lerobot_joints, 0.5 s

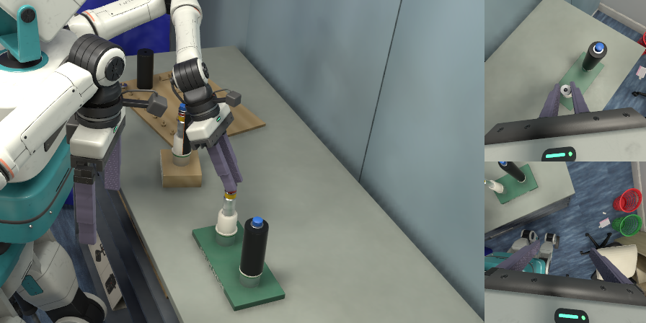R joints 142 62 -97 116 -50 113 -120, 300 -280 1152, 0 0 -100, 0 -100 0, 128. L joints 111 42 -109 123 -105 67 71, 478 123 947, 44 -11 -89, -24 -97 0, 26. Torso joints 331. Base. Camera 557 -1138 1864, -4 83 -56, 99 12 10
{"right_j1.pos": 141.5, "right_j2.pos": 62.4, "right_j3.pos": -97.2, "right_j4.pos": 115.6, "right_j5.pos": -50.0, "right_j6.pos": 113.2, "right_j7.pos": -119.8, "right_grip.pos": 100, "left_j1.pos": 111.0, "left_j2.pos": 42.0, "left_j3.pos": -109.0, "left_j4.pos": 122.6, "left_j5.pos": -105.0, "left_j6.pos": 66.9, "left_j7.pos": 70.7, "left_grip.pos": 20, "t1.pos": 331.0, "forward.pos": 0.0, "left.pos": 0.0, "turn_left.pos": 0.0}

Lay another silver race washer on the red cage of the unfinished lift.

{"right_j1.pos": 141.5, "right_j2.pos": 62.4, "right_j3.pos": -97.2, "right_j4.pos": 115.6, "right_j5.pos": -50.0, "right_j6.pos": 113.2, "right_j7.pos": -119.8, "right_grip.pos": 100, "left_j1.pos": 110.3, "left_j2.pos": 42.1, "left_j3.pos": -109.4, "left_j4.pos": 122.9, "left_j5.pos": -106.3, "left_j6.pos": 66.6, "left_j7.pos": 71.2, "left_grip.pos": 31, "t1.pos": 331.0, "forward.pos": 0.0, "left.pos": 0.0, "turn_left.pos": 0.0}
